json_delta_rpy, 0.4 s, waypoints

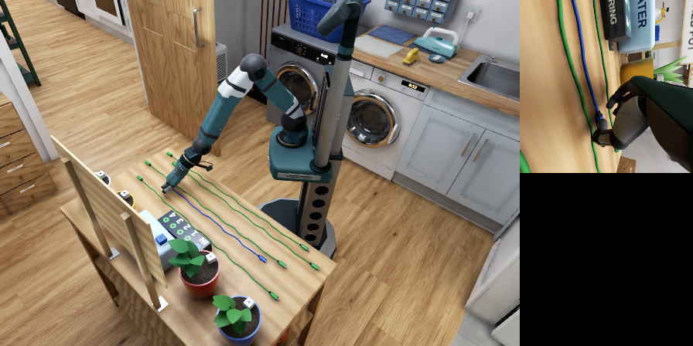R 562 275 13, 53 -22 -82, 38 92 0, 13, tips 17 27 107, 17 67 107, 6 43 75. Base. Camera 171 1245 1038, 1 -73 -69, -100 -6 4

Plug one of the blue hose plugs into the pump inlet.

{"arm": {"position": {"x": 8.4, "y": 6.7, "z": -8.5}, "rotation": {"roll": -0.1, "pitch": -0.1, "yaw": 0.2}, "thumb": {"thumb_x": 0.0, "thumb_y": -0.1, "thumb_z": 0.0}, "index": {"index_x": -0.8, "index_y": -0.3, "index_z": 0.6}, "middle": {"middle_x": 0.0, "middle_y": 0.0, "middle_z": 0.1}}, "base": {"forward": 0.1, "left": 0.0, "turn_left": 0.0}}
